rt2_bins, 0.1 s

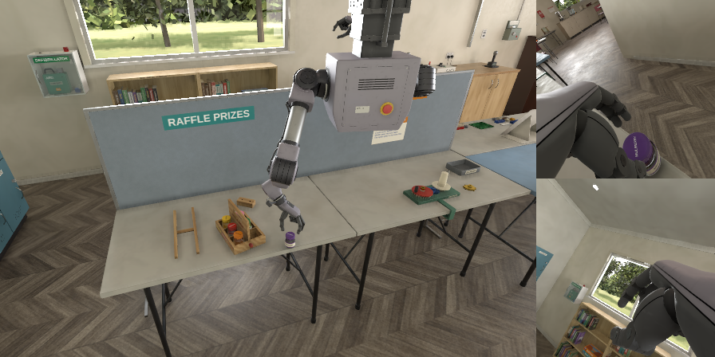R 645 -37 1632, 41 68 -61, 48 40 78, 15, tips 15 25 124, 22 68 126, 5 43 74, -11 40 66, -27 38 59. L -26 276 858, -20 6 -98, 27 96 0, 58, tips 15 -10 124, 24 -83 126, 5 -83 125, -11 -40 66, -27 -38 59. Base. Camera -1132 416 1789, 86 -3 -50, -5 -100 -2

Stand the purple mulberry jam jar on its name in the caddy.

0 128 128 128 128 128 128 213 128 128 128 128 128 128 128 128 128 128 128 128 128 128 128 128 129 121 129 127 129 121 128 125 128 127 131 128 128 131 128 128 128 128 128 128 128 128 128 128
